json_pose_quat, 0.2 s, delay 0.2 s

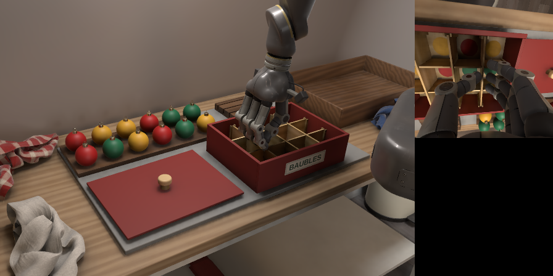R 452 -108 102, 6 11 -99, 43 89 13, 8, tips 0 -17 176, 30 15 178, 0 14 178, -30 14 178. Base. Camera 92 783 628, 44 -75 -49, -86 -52 3
{"arm": {"position": [0.452, -0.108, 0.102], "rotation": [0.017, 0.223, 0.973, 0.061], "gripper": 0.008, "thumb": [0.000, -0.017, 0.176], "index": [0.030, 0.015, 0.178], "middle": [0.000, 0.014, 0.178], "ring": [-0.030, 0.014, 0.178]}, "base": [0.000, 0.000, 0.000]}

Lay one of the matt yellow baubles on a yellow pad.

{"arm": {"position": [0.469, -0.114, 0.162], "rotation": [0.016, 0.224, 0.973, 0.061], "index": [0.030, 0.014, 0.178]}}
